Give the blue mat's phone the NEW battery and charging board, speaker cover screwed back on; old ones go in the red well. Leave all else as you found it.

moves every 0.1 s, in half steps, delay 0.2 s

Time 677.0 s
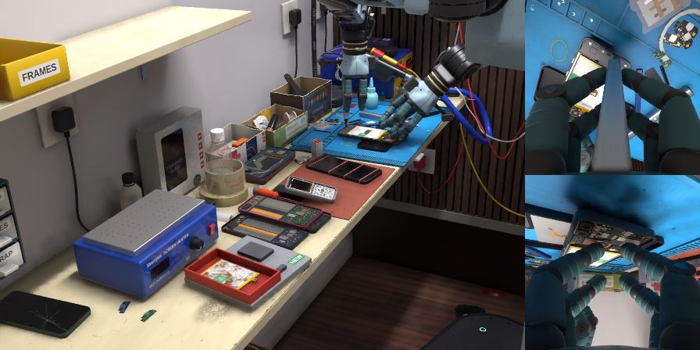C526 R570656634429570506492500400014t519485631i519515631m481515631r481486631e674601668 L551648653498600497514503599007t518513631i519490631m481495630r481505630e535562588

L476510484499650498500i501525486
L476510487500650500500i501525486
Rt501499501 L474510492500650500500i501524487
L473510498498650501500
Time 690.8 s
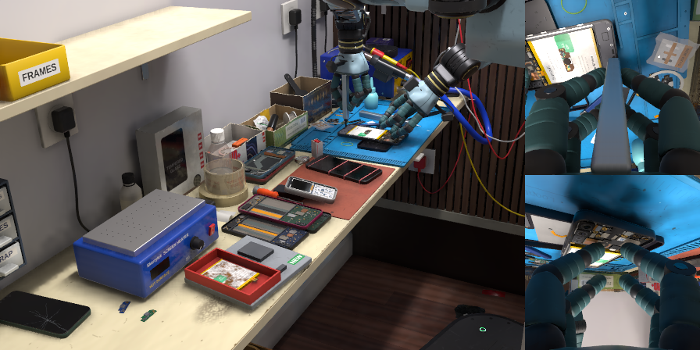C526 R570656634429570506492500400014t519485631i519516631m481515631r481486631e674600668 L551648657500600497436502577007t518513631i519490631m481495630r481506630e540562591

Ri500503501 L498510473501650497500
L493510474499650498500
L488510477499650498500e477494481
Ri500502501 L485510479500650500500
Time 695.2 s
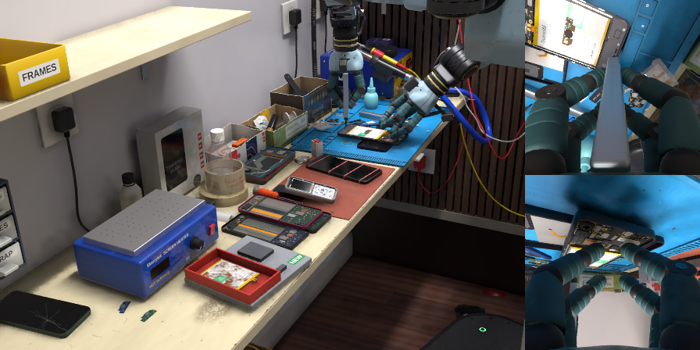C526 R570656634429570506492500400014t519485631i519515631m481515631r481486631e674600668 L547647660502600498401502511007t519513631i519489631m481495630r481506630e539560591

L483502492500396500500
L491508494500442500500
L496512498
L499516498
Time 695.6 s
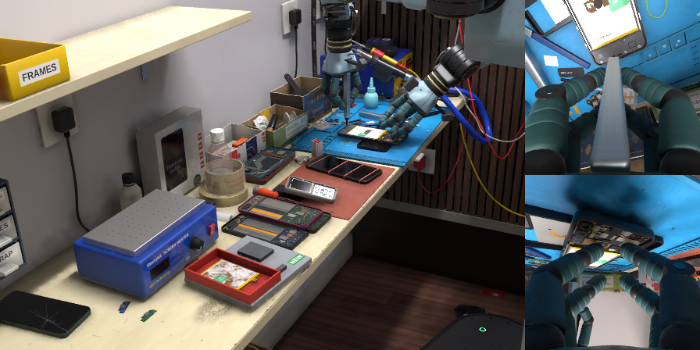C526 R570656634429570505492500400014t519484631i519515631m481515631r481486631e674600668 L544647659502600500419502441007t519513631i519489631m481495630r481506630e537557590

L499512498
Ri500502501
hold
hold
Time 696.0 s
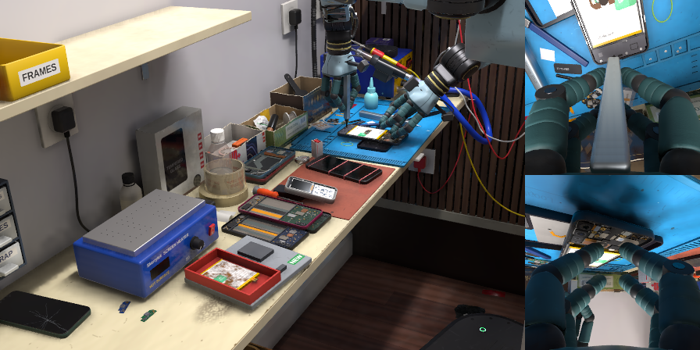C526 R570656634429570505492500400014t519484631i519514631m481515631r481486631e674600668 L543648659502600501423502437007t519513631i519490631m481495630r481506630e538558590

Rt501500501i500503501 L502510503500524500500
L506510506500552500500
L512510509500590500500
L520512506501620502500
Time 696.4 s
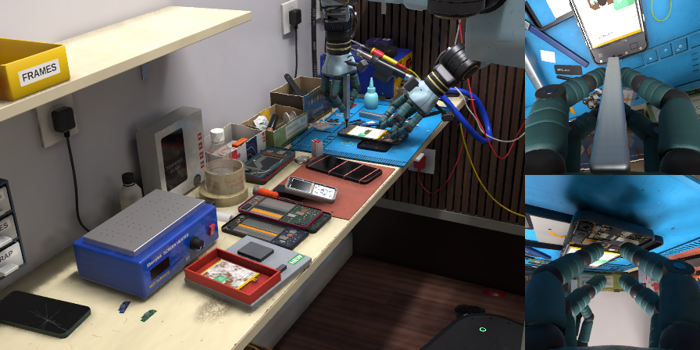C526 R570656634429570505492500400014t519485631i519515631m481515631r481486631e674600668 L544648659503600500419502441007t519512631i519489631m481495630r481506630e538559590

L525510503503638501500
L527510498503646501500
L524512493502650499500
L523512488500650500500
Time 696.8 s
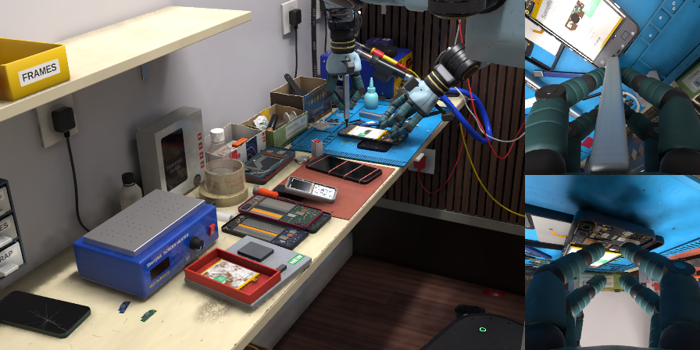C526 R570656634429570506492500400014t519485631i519515631m481515631r481486631e674600668 L547648660502600498400502502007t519512631i519489631m481495630r481506630e540561591

Rt501498500 L520512483500650500500
L516512481502650499500i501526485
Ri500502500 L512512477502650499500i501526485
L507512473502650499500i501526485
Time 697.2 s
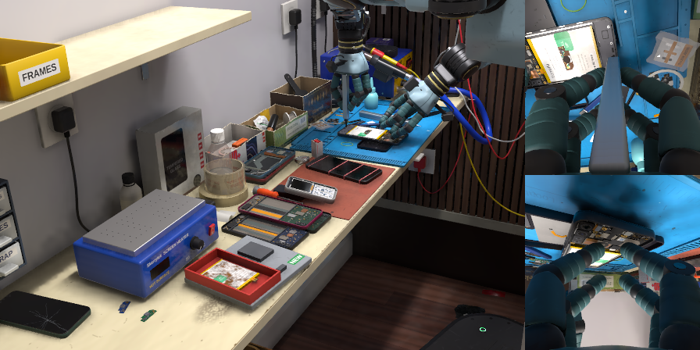C526 R570656634429570506492500400014t519485631i519515631m481515631r481486631e674600668 L551648658500600496435503576007t519512631i519489631m481495630r481506630e540562591

L501512471502650499500t499485494i501526486e476490484
Ri500502501 L496512474499650498500i501526485
L488510477499650498500i502526485
L482510478499650498500i502526485
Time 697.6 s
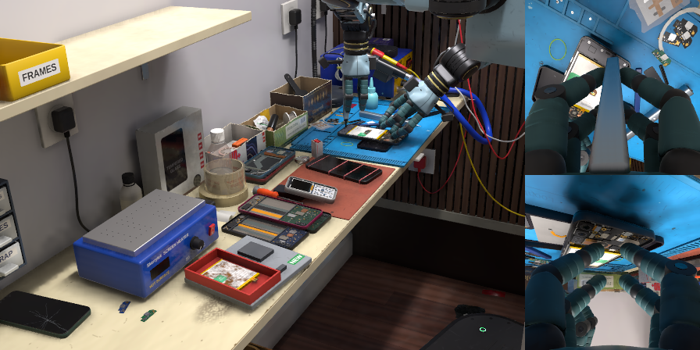C526 R570656634429570506492500400014t519485631i519515631m481515631r481486631e674600668 L552648653497600498514502599007t519512631i519489631m481495630r481506630e537561589

L477510481499652498500t500486494i502526485
L475510485499652498500i502526485
L472510489499650498500i502526485
Rt501500501 L473510493499650498500i502526485
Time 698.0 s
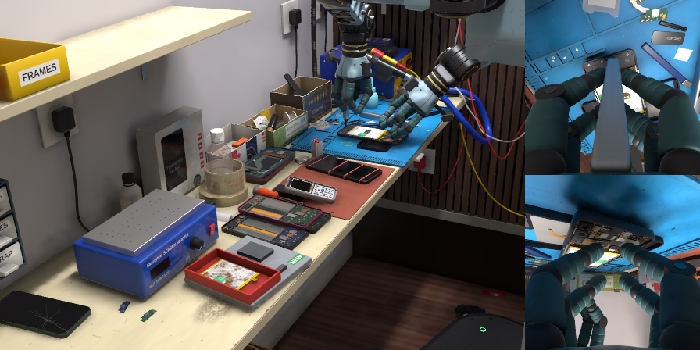C526 R570656634429570506492500400014t519485631i519515631m481515631r481486631e674600668 L549648650496600500584503555007t518512631i519489631m481495630r481506630e533559586

Ri500502502 L471510499500650500500i502526485
L474510507498650501500i502526486
L476510510498650501500i502526486
L479510515498650501500t500485493i502526486
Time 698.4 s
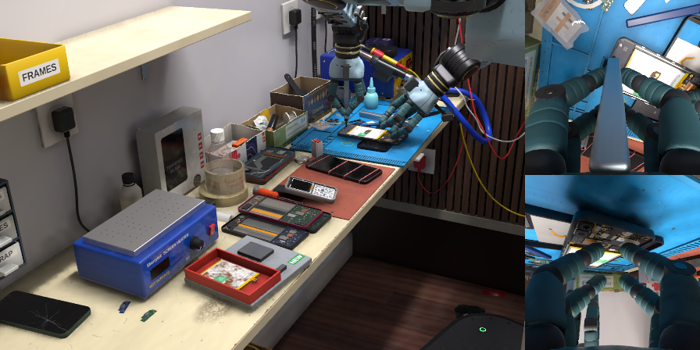C526 R570656634429570506492500400014t519485631i519515631m481515631r481486631e674600668 L544648650498600503596503473007t519513631i519490631m481495630r481506630e529560582

L484508519498650501500i502526486
L487508522498646501500i502526485
Ri500503501 L493508519498626501500i502526485
L497508514498600501500i502526485
